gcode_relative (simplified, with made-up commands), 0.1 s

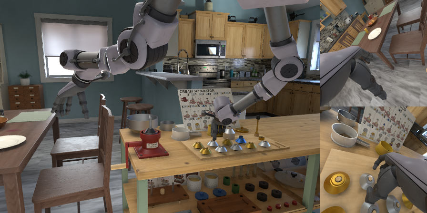R 227 -551 858, 6 2 -100, 25 -97 -1, 35, tips 15 12 113, 24 81 114, 5 44 74, -11 40 66, -27 38 59. L 641 -27 1046, 0 0 -100, -100 0 0, 96, tips 15 12 123, 26 -105 124, 5 -106 125, -16 -106 122, -40 -102 103. Base. Camera -34 564 1241, 45 -87 -19, -89 -46 0

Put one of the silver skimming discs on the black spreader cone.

T1 G91 G1 X-0.6 Y0.3 Z-12.4 A0.0 B0.0 C0.0 S34.9
